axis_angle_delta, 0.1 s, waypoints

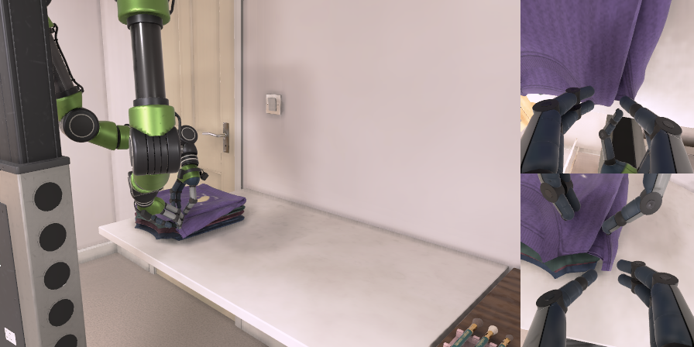R 347 -22 78, 69 -14 -71, 12 -94 30, 28, tips 0 -23 146, 12 22 146, -12 22 147. L 420 10 107, -21 16 -97, -21 -97 -12, 35, tips 0 26 146, 12 -26 147, -12 -26 147. Base. Camera -617 -993 590, 81 53 -25, 55 -83 1

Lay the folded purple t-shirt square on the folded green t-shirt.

right position: 0.2 0.1 -0.4; rotation: 0.69 -0.15 -0.71 7.0; gripper: 2.8; thumb: 0.0 0.0 0.0; index: 0.0 0.0 0.0; middle: 0.0 0.1 0.0
left position: -0.1 0.2 -0.4; rotation: 0.79 0.33 -0.51 0.5; gripper: 3.5; thumb: 0.0 0.0 0.0; index: 0.0 0.1 0.0; middle: 0.0 -0.1 0.0
base: 0.0 0.0 0.0
